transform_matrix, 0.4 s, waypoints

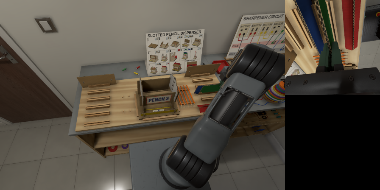R 426 -376 165, 1 0 -100, -100 1 -1, 3. Base. Head -8 55. Camera 12 156 753, 57 -8 -82, -14 -99 0
matrix: -0.006 -1.000 0.007 0.426 -1.000 0.006 -0.003 -0.376 0.003 -0.007 -1.000 0.165; gripper: 0.003
base: 0.000 0.000 0.000
head: -0.141 0.959

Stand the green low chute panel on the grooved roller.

matrix: -0.007 -1.000 0.006 0.429 -1.000 0.007 0.001 -0.341 -0.001 -0.006 -1.000 0.286; gripper: 0.000
head: -0.142 0.959
